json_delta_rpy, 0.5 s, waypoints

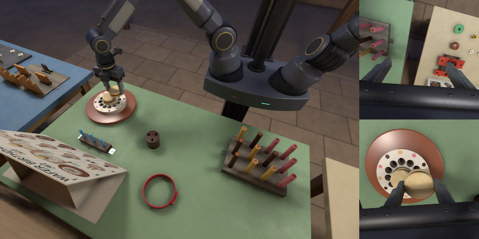R 318 -600 117, 0 0 -100, 0 100 0, 57. L 426 324 305, 0 0 -100, 0 100 0, 110. Base. Camera 813 -168 659, -61 -16 -78, -28 96 3

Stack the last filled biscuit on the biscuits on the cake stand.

{"right": {"position": {"x": 8.4, "y": -45.0, "z": -16.0}, "rotation": {"roll": -0.3, "pitch": 0.0, "yaw": 0.0}, "grip": 0.50}, "left": {"position": {"x": 0.1, "y": -0.3, "z": 0.0}}, "base": {"forward": 0.3, "left": 0.0, "turn_left": 0.0}}
